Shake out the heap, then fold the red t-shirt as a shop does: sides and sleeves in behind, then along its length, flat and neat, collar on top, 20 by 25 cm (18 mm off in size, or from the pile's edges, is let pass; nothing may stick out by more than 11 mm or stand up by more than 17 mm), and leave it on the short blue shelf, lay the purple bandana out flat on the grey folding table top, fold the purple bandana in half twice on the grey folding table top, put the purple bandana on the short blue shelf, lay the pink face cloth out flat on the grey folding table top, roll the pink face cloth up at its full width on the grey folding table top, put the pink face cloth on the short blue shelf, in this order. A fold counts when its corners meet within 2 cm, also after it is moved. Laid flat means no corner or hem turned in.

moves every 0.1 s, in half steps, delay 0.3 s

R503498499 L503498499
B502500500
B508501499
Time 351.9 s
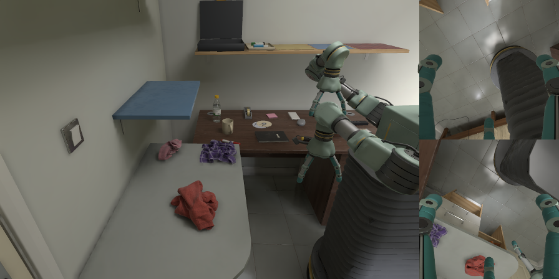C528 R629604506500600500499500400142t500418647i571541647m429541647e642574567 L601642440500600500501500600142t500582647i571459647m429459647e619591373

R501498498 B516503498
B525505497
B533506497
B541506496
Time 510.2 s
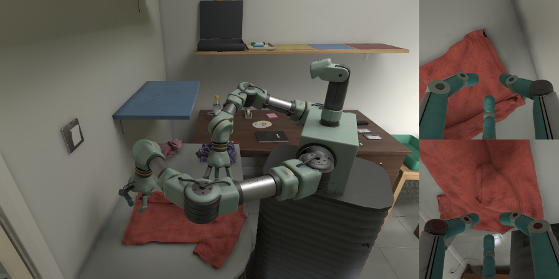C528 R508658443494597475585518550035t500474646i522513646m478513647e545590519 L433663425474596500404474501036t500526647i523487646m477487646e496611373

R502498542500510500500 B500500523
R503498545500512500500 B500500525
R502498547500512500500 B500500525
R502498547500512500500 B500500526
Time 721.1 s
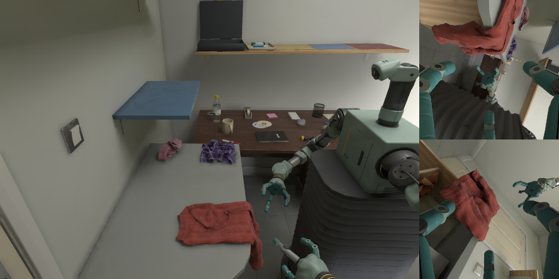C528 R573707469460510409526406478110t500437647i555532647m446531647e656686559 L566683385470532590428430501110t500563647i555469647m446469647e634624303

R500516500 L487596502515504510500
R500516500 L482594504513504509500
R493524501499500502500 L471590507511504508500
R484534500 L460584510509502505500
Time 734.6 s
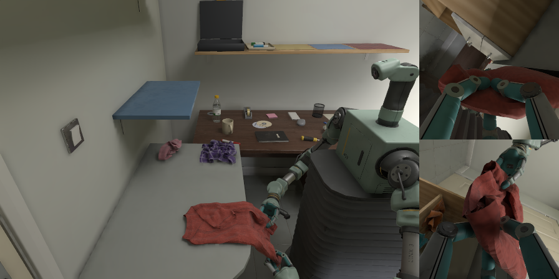C528 R562720447459509409487401496002t500489644i508503645m492502645e642696540 L560720410472509596412459478003t500511645i509498646m492497646e617665324

R533456498481504464500 L533454498514496462500
R531452497481504464500 L530454498513496464500
R530450496482504463500 L528450499511496463500
R525448496483504464500 L526448498511496463500
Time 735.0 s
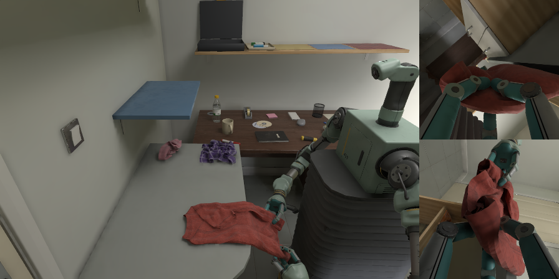C528 R570713446458509410463407508002t500489644i508503645m492502645e643693546 L567713409471509595405485473003t500511644i509499646m492497646e621660318

R520448497483504464500 L520448497512496461500
R517448498482504465500 L517448498512496461500
R514446499482504463500 L514448499514496462500
R512446500482504463500 L512446500514496462500
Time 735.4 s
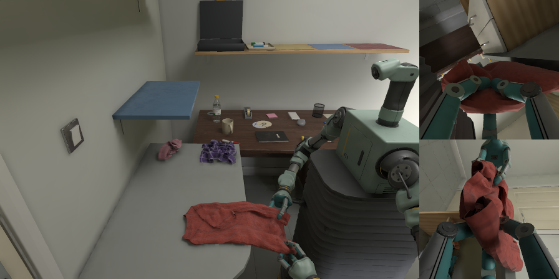C528 R574705445458508410445418518002t500489644i508503645m492502645e640687553 L572705408471509595405508470003t500511644i509499645m492497646e623653314

R510444499482504463500e447458526 L510444499514496462500
R507446499482504465500e452460522 L507444499511496463500
R505452498484504471500e459468516 L505452498510496469500
R504462500490502476500e474476511 L504462500509498475500
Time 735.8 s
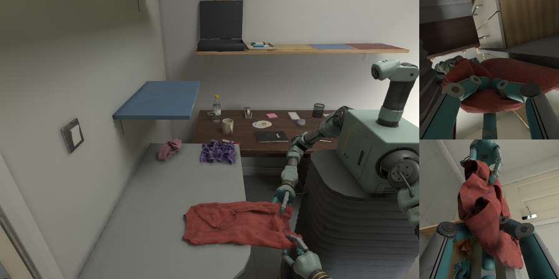C528 R576696445457508410430435528002t500489644i508503645m492502645e633681559 L574697408470508595410532469003t500511644i509499645m492497646e625647311

R503476499494502485500e486488504 L504476500506498485500
Re495494502
L502494501
hold
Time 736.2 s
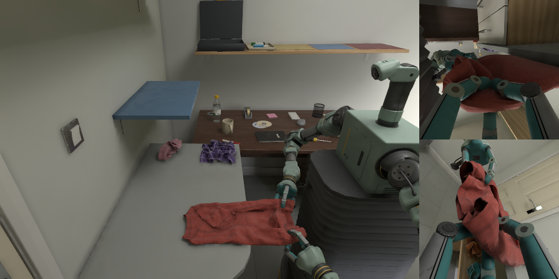C528 R577690444456508410421449534002t500489644i508503645m492502645e626675563 L574690408470508595418548470003t500511644i509499645m492497646e626641308

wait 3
R502506501502500505500 L502506501497500505500
R501518503505498512500 L501518503495502513500
R501532503510498524500 L501532503492502523500
R500542504513496530500 L498542504490504531500
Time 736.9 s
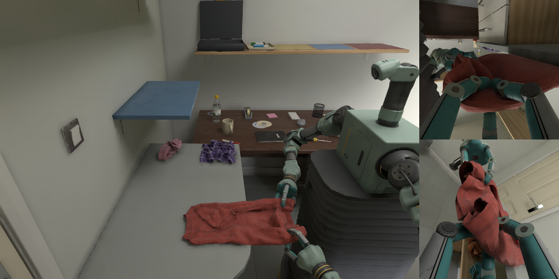C528 R577688444456509410420451534002t500489644i508503645m492502645e625674563 L574688407470508595419551470003t500511644i509499645m492497646e626640308

R498548504517496536500 L496548503487504536500
R495550504517496536500 L494550503486504538500
R494550503518496537500 L494550503486504538500e488536518
R492548502517496536500 L491548504486504538500e488536518
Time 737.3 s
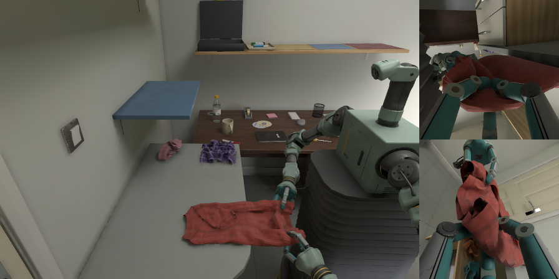C528 R577693444457508410425442531002t500489644i508503645m492502645e629677561 L574693408470508595414541469003t500511644i509499645m492497646e625643309

R488548505518496535500 L487546502486504538500e487536520
R484548505517496536500e548546453 L484546505488504539500e488540523
R478546506517496536500e540542451 L479544505488504539500
R477544505517496536500e532538449 L477542505488504539500
